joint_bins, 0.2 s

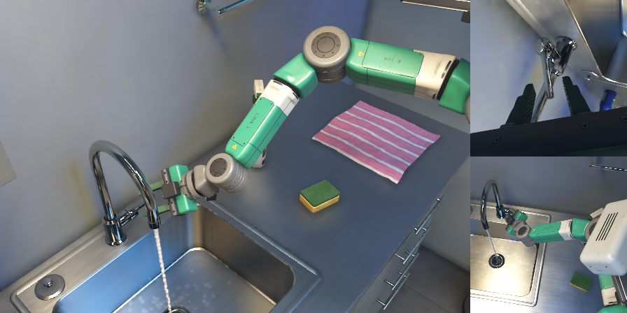R joints 12 93 -126 84 15 -42 71, 682 261 125, 83 26 -49, -53 63 -56, 42. Torso joints 269. Base. Camera 214 860 910, 28 -70 -66, -93 -37 0

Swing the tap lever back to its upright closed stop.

124 124 128 118 129 133 126 5 128 128 128 128
